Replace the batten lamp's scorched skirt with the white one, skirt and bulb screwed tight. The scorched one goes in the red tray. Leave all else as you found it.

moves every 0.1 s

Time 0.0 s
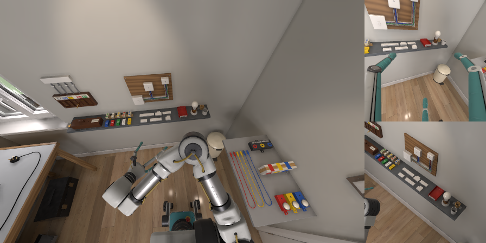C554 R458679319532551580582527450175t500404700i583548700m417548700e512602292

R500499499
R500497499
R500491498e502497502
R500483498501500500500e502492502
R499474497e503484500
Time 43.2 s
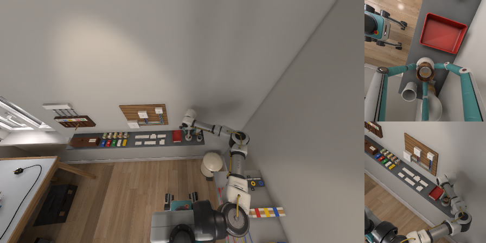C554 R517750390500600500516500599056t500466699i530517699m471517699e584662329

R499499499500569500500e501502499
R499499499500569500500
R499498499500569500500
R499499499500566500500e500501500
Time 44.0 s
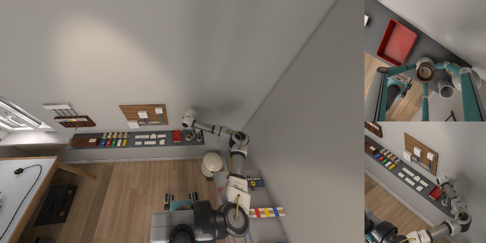C554 R517750390500600500600500508056t500466699i530517699m471517699e584663329

hold
hold
Rt500504500i496498500m504497500
hold
Rt500504500i496497500m504497500
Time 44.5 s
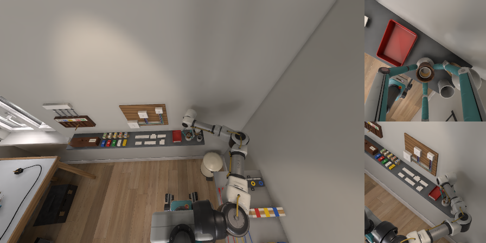C554 R517750390500600500600500508049t500469699i527516699m474515699e584663329

Rt500504500i496497500m504498500
Rt500504500i496498500m504498500
Rt500499500i499500500m501500500
Rt500509498i488493497m512493497
Rt500519494i476486491m524486491
Rt500526491i467481486m534481486
Rt500525492
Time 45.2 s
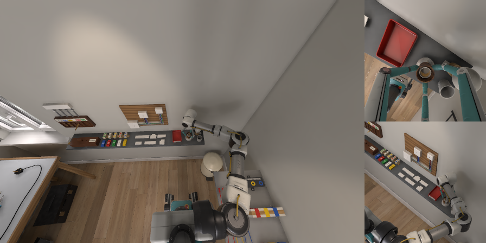C554 R517751390500600500600500508041t500474698i523514699m477513699e584663329

R499498499500488499500
R499497499500466500500i468480487
R499497499500446500500
R500497499501435500500e501498500
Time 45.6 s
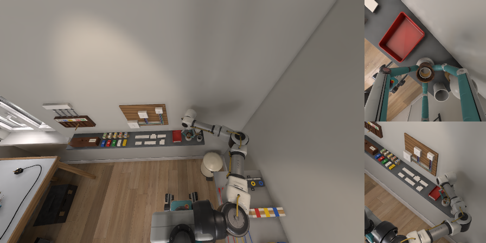C554 R517751390500600499596500529040t500474698i523514699m477513699e584664329

R499497499501431500500
R499497499500430500500
R499497499500430500500e500498500
R499497499500430500500
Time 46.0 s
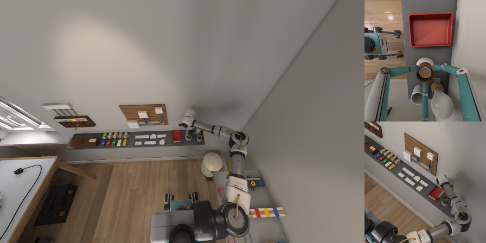C554 R517750390500600500537500593040t500474698i523514699m477513699e584663329

R499497499500430500500
R499497499500430500500e498498501
R499497499500430500500
R499497499500430500500i469479487m533483487
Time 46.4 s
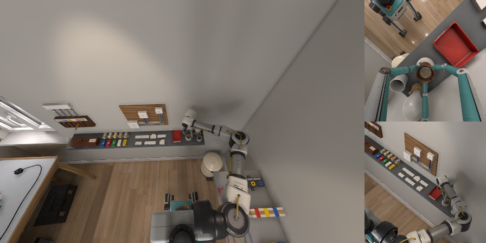C554 R517750390500600500467500594040t500474698i523514699m477513699e584662329

R499498499500430500500e501498499
R499497499500430500500
R499497499500430500500
R499498498500430500500e500499500
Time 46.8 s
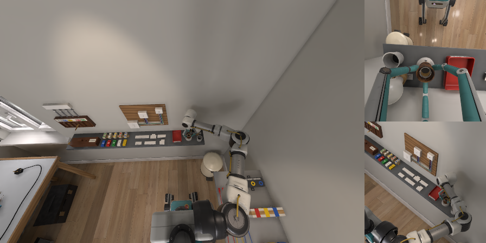C554 R517750390500600500405500531040t500474698i523514699m477514699e584662329

R499498498500430500500
R499497498500430500500
R499497498500430500500e500498500
R499497498500430500500
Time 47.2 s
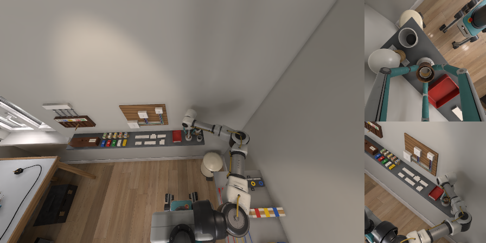C554 R517750390500600500412499453040t500474698i523514699m477514699e584662329

R499497498501430500500
R499497498501430500500e500499500
R499497498501430500500
R499497499500430499500
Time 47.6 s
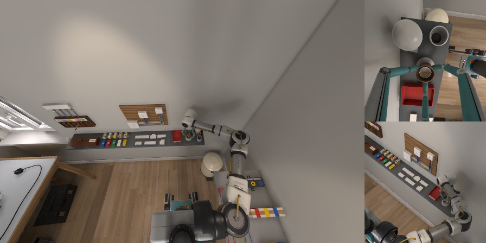C554 R517750390500600500474500403040t500474698i523514699m477514699e584661329

R499498499500430499500e497499501
R499497499500430500500
R500497498500442500500
R500497498500463500500
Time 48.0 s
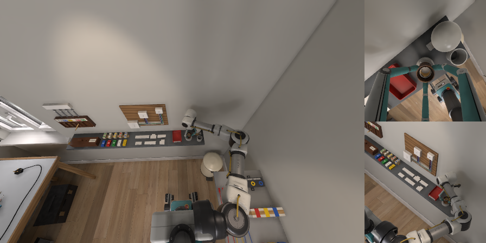C554 R517750390500600499550500413040t500474698i523514699m477514699e584661329

hold
hold
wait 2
Rt500518495i475485491m525486491
R499496499t500506499i491495498m509495498
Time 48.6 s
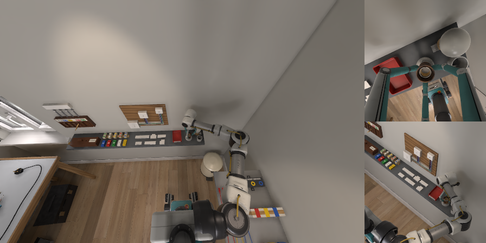C554 R517750390500600499562500422041t500473698i523514699m477514699e584661329

R499496499501503500500t500499500i501500500m499500500
R499496499501509500500t500499500i501501500m499501500
R499497499500527500500t500499500i501501500m499501500e501498499
R499498499500547500500t500499500i501501500m499501500
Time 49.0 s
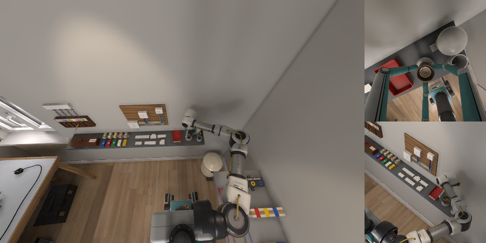C554 R517750390500600500557500418046t500471699i526515700m475515700e584661329

R499499499500561500500t500496500i504502500m495502500
R499500499500567500500t500495500m495502499e501501499
R500499498500569500500m497501500
R499499498500569500500t500499501i501501500
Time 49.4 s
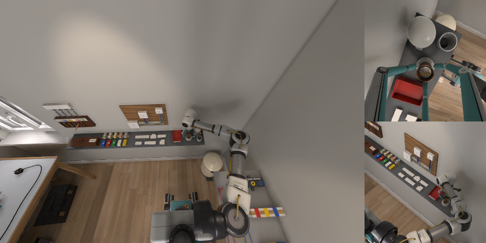C554 R517750390500600500493500400055t500466699i529517700m471517699e584661329

R499499499500569500500e500501500
R499499499500569500500
R499499499500570500500
R499499499500570500500e498501501
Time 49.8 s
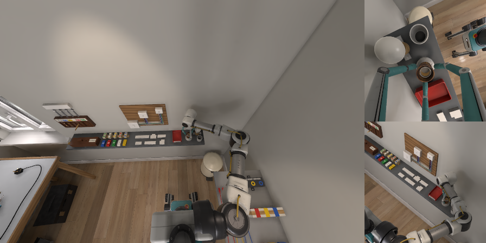C554 R517749390500600500423500436056t500466700i530517700m470517700e584661329

R499499499500569500500
R499499499500569500500
R499499498500569500500e500501500
R499499498500569500500
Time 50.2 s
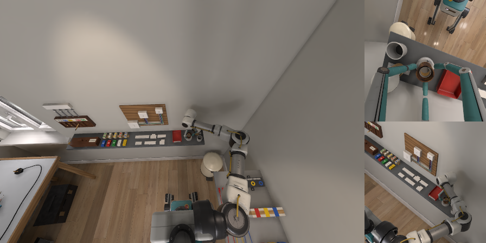C554 R517750390500600500402500522056t500466700i530517700m470517700e584662329

R499499499500569500500
R499499499500570500500e498502501
R499499499500570500500
R499499499500569500500
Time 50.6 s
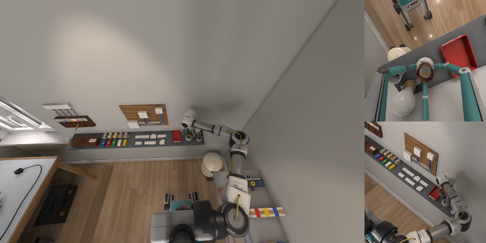C554 R517750390500600500448500586056t500466700i530517700m470517700e584662329

R499499499500569500500e501501499
R500499499500569500500
R499498499500569500500
R499499499500569500500e500502500
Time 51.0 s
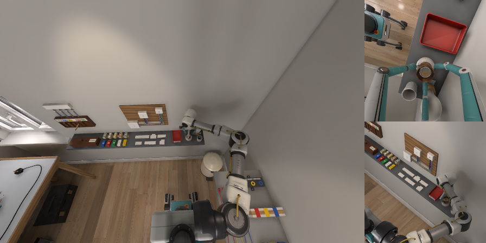C554 R517750390500600500526500597056t500466700i530517700m470517700e584662329

R499499499500570500500
R499499499500570500500
R499499499500569500500e500502500
R499499499501565500500
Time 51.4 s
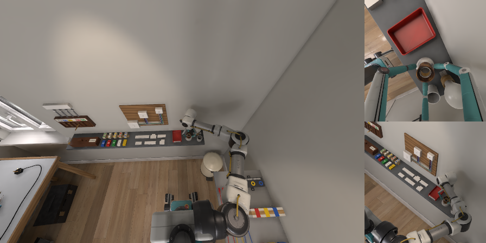C554 R517750390500600499588500548056t500466700i530517700m470517700e584663329

R499498499501547500500
hold
R499499498500509500500
R499499499
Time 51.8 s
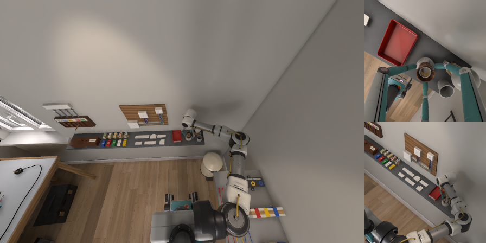C554 R517750390500600500600500509056t500466700i530517700m470517700e584663329

hold
hold
Rt500506500i496497500m505497500
hold
Rt500506500i495497500m505497500
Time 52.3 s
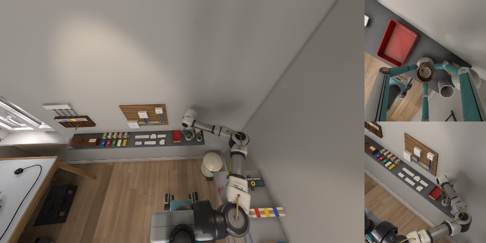C554 R517750390500600500600500509049t500470700i528516700m473516700e584663329

Rt500506500i495498500m505497500
Rt500501500i495498500m501500500
Rt500506498i493496498m507496498
Rt500516495i481489493m520488493
Rt500526491i470482487m532481487
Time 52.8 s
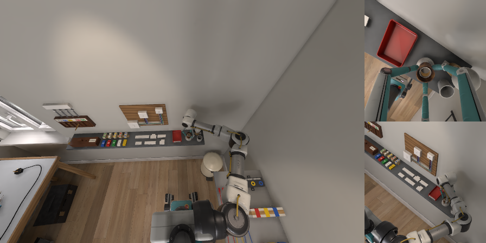C554 R517750390500600500600500509041t500474699i523513699m476514699e584663329

R500498498500488500500t500527491i468481487m534480486
R500498498500467500500
R500497498500447500500e500497500
R500497498500435500500
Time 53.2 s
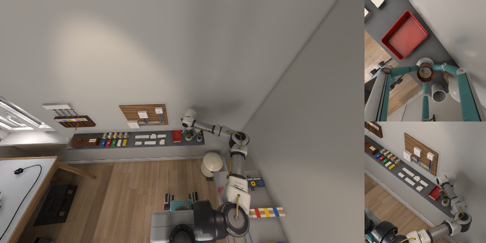C554 R517750390500600500593500538040t500474699i523513699m477514699e585663329

R500497499500431500500m532479487
R500497499501430500500e499498501
R500497499501430500500
R500497499501430500500
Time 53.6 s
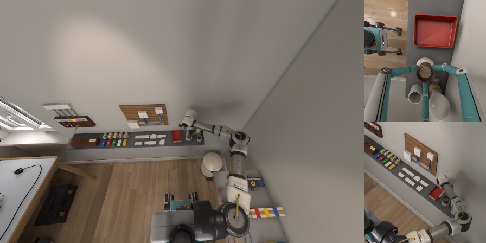C554 R517750390500600500527500596040t500474699i523513699m477514699e585662329

R500497499500430500500e500498500
R500497499500430500500
R499497499500430500500
R499497499500431500500e499498500
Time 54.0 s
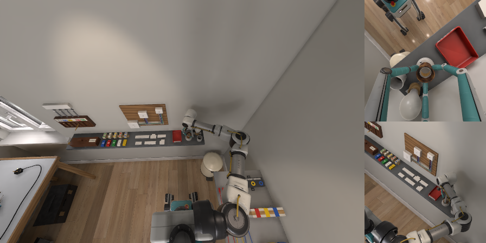C554 R517750390500600500449500586040t500474699i523513699m477514699e585662329

R499498499500431500500
R499497499500430500500
R499497499500430500500e498498501
R499497499501430500500
